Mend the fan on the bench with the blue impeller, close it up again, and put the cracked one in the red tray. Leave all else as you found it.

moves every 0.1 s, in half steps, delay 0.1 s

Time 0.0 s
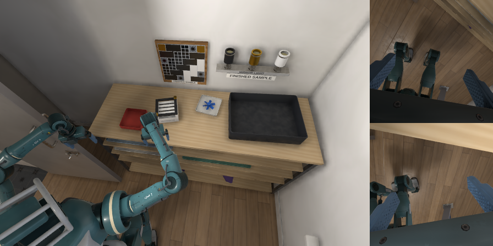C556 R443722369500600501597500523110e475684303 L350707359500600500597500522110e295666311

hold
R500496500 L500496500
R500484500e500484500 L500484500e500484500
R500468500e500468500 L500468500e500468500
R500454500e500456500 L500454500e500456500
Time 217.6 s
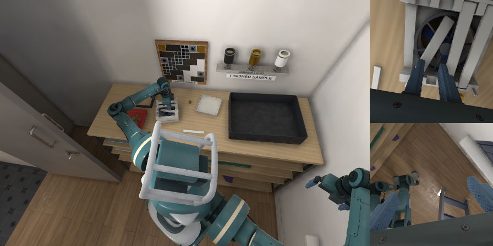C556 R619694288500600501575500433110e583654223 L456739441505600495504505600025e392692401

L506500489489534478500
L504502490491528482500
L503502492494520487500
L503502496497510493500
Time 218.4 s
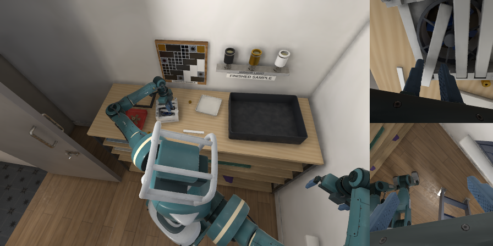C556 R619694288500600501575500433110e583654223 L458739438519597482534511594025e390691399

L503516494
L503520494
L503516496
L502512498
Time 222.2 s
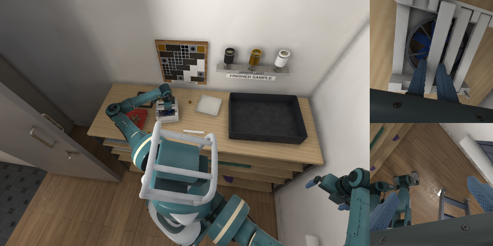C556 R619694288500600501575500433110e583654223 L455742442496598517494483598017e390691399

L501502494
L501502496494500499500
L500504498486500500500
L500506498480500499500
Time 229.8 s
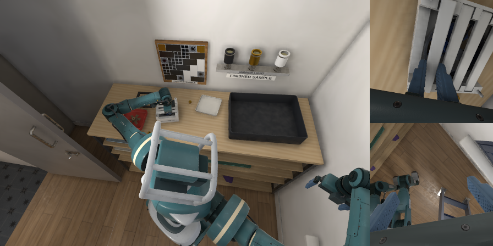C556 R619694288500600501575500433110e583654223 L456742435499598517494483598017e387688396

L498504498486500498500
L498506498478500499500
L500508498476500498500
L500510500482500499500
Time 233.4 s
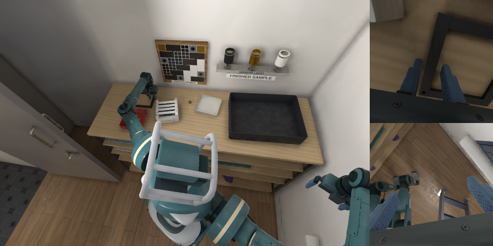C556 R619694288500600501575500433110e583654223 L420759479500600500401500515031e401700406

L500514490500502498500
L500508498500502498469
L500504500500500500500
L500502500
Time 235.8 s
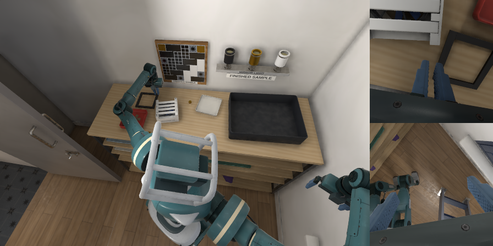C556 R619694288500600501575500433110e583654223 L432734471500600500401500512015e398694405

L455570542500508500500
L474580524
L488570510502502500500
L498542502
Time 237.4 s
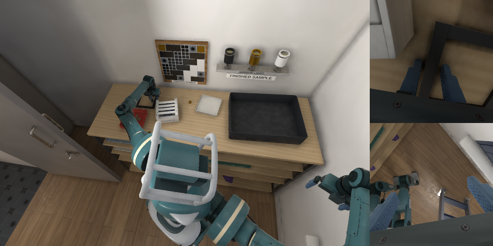C556 R619694288500600500575500433110e583654223 L424762475499600500401499517031e398700405

L502502500
hold
hold
L500502500
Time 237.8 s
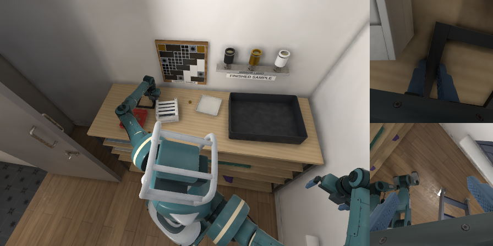C556 R619694288500600501575500433110e583654223 L424762475499600500401499517018e398700405

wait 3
L500476500
L500446500
L505408497
L514390490500498500500
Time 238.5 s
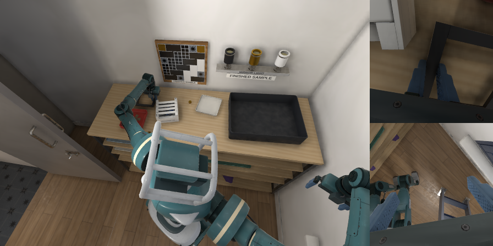C556 R619694288500600501575500433110e583654223 L424755475499600500401499517018e398699404

L536390477500494500500
L560408463500492500500
L585438449500488500500
L599466437498486498500
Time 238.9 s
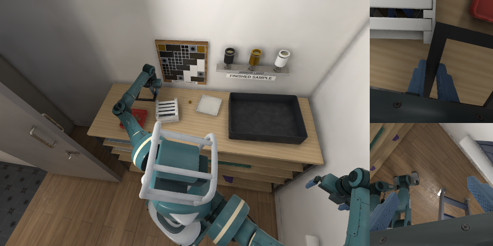C556 R619694288500600500575500433110e583654223 L433734469499600501401499513018e397695404

L608488432498486498500
L608500432498486500500
L608508432498484500500
L603512435500484500500
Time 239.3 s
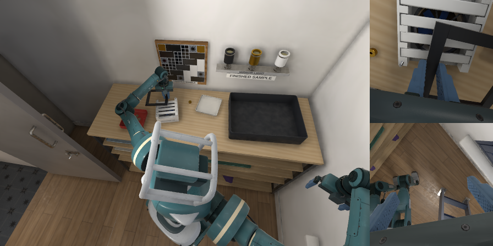C556 R619694288500600500575500433110e583654223 L454731455499600500400499502018e400696406

L585518447500488500500
L561522461500492500500
L532518479498496498500
hold
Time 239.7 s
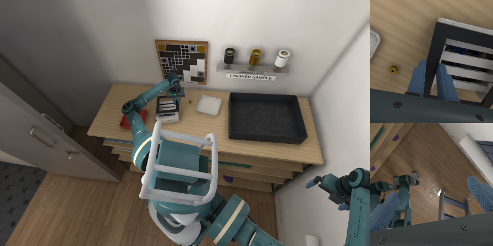C556 R619694288500600500575500433110e583654223 L470735445499600501400499494018e407700410

hold
hold
hold
L486502500
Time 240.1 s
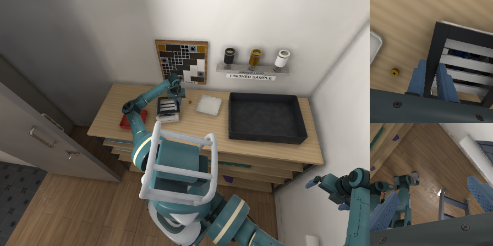C556 R619694288500600501575500433110e583654223 L471735444500600500400500494018e407701410

L472506500
L476514500
L490522500
L498528500
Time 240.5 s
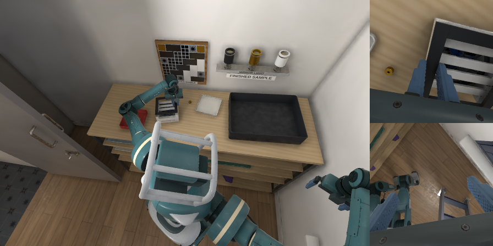C556 R618694288500600501575500433110e583654223 L467737445500600501400500494018e403700408

L498528500
L498522500
hold
hold
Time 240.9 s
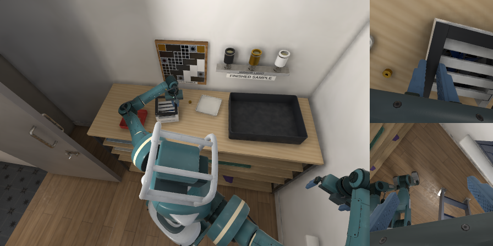C556 R619694288500600501574500433110e583654223 L467739445500600501400500494018e403700408

L500504500
L500490500
L504476501
L508468499
L518480501
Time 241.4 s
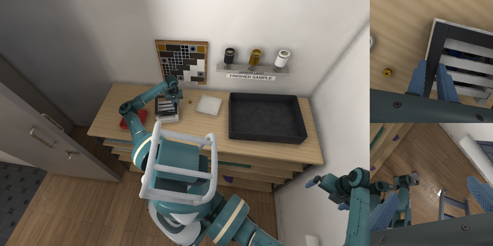C556 R619694288500600500575500433110e583654223 L467737445500600500400500494018e403700408

L526494502
L520500501
hold
hold
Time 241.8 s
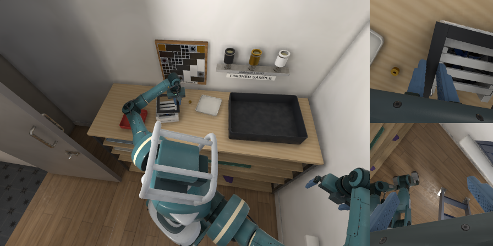C556 R619694288500600500575500433110e583654223 L471734445500600500400500494018e407701410

hold
L484506501500496500500
L471514502500492502500
L473520502
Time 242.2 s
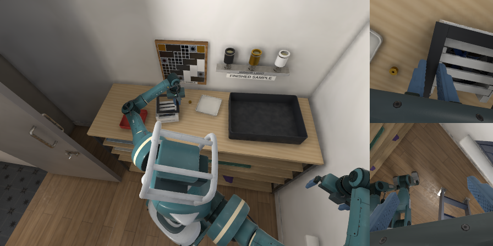C556 R619694288500600501575500433110e583654223 L469735445500600500400500492018e406701410

L488522500500498500500
L498526500
L498524500
L498520500
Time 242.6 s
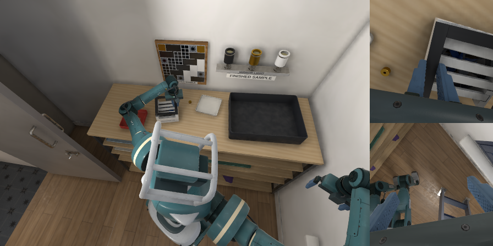C556 R619694288500600501575500433110e583654223 L466739445500600500400500491018e403700408

hold
hold
L498506500
L500490500
L502478500
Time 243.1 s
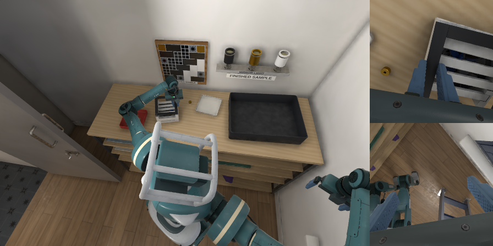C556 R619694288500600501575500433110e583654223 L466739445500600501400500491018e403700408

L508470501e511490508
L518480501
L526492502
L520500503
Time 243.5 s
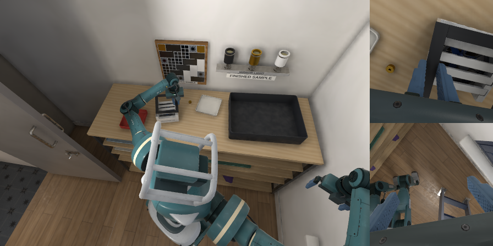C556 R619694288500600501575500433110e583654223 L469734445500600500400500491018e405699409

hold
hold
L500500500
L498502500
L484506498
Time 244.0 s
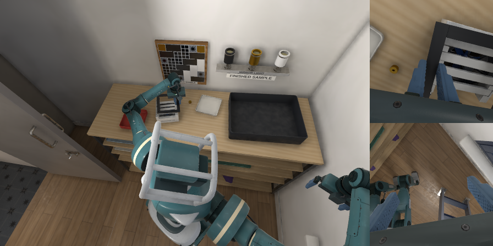C556 R619694288500600501575500433110e583654223 L471734446500600500400500491018e407700410

L472512496
L476518496
L490522498
L498524500
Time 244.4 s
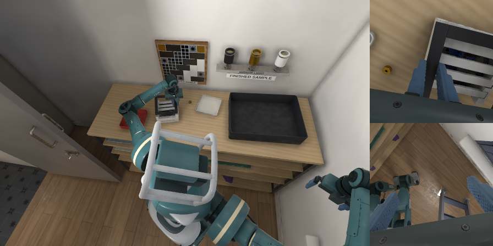C556 R618694288500600501575500433110e583654223 L466737445500600500400500490018e403699408

L500524500
L498520500
hold
hold
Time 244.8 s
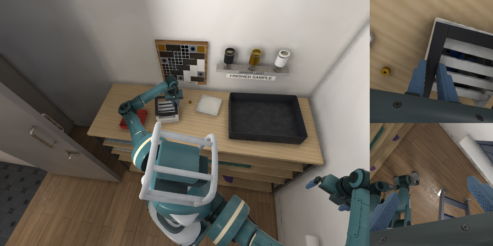C556 R619694288500600501574500433110e583654223 L466739445500600501400500490018e403699408

hold
L500504500
L500490500
L502478500
L506470501
L518478501
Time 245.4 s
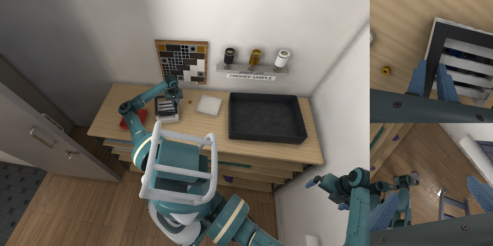C556 R619694288500600500575500433110e583654223 L466737445500600500400500491018e403699408

L526492502
L520500501
L508500501
hold
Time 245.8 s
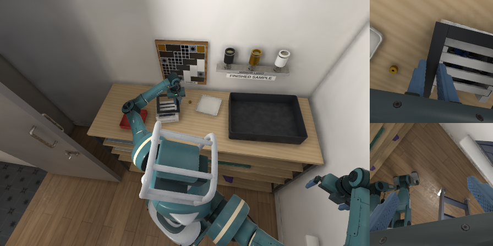C556 R619694288500600500575500433110e583654223 L470734445500600500400500491018e407700410

hold
L484506499500498500500
L472514498
L474520498
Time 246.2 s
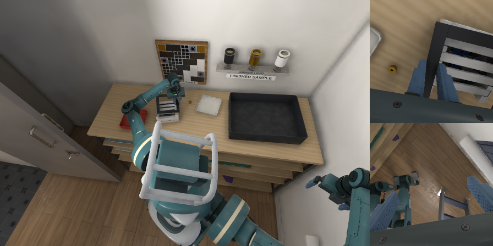C556 R619694288500600501575500433110e583654223 L469735445500600500401500490018e406700410

L488522498
L498524500
L500526500
L500520500
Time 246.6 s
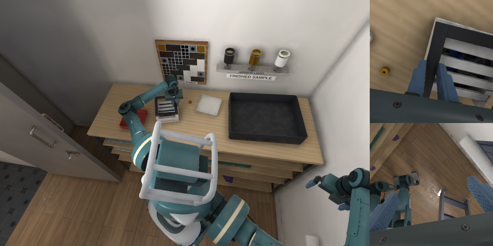C556 R619694288500600501575500433110e583654223 L466739445500600500401500490018e403699408

hold
hold
L500506500
L500492500496500499500
L500482500492502499500
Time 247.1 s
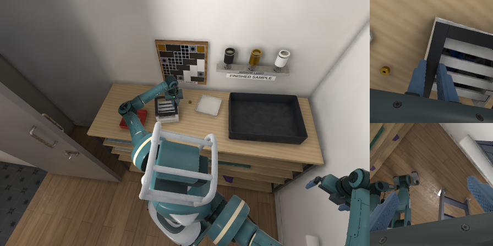C556 R619694288500600501575500433110e583654223 L466739445500600501401500490018e403699408

L502476498488504498500
L503482496486504500500
L503486496484504499500
L501492496490504498500
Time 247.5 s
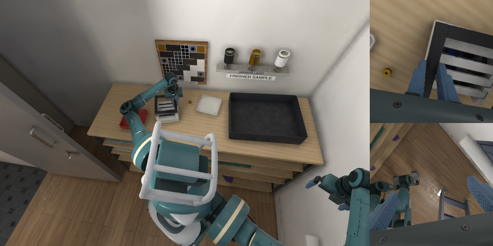C556 R619694288500600501575500433110e583654223 L466735445501600493400500492018e405700409

hold
hold
hold
hold
